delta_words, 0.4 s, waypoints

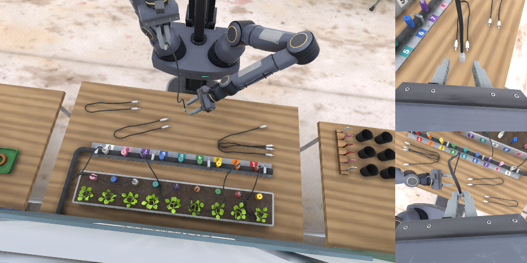R -77 631 540, 12 93 -35, -95 0 -32, 10. L 14 1028 501, -75 64 -19, -25 0 97, 44. Base. Camera 1957, 4 94 35, 100 -5 0

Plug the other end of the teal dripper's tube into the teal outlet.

R right 0 tipaway 0 close 10 L left 27 down 8 near 5 tipaway 0 close 22 B500500500
